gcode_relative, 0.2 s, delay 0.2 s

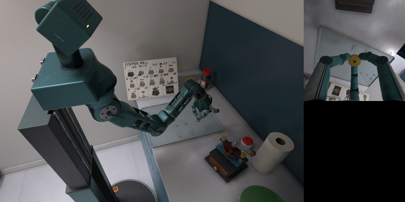R 557 144 198, 0 1 -100, -100 7 0, 27, tips 0 -21 152, 19 11 152, -20 12 152. Base. Camera 180 -501 991, 11 72 -68, 98 -19 -4

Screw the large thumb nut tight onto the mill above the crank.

G91 G1 X18.0 Y-38.8 Z16.6 A0.0 B0.1 C-4.2 S12.4
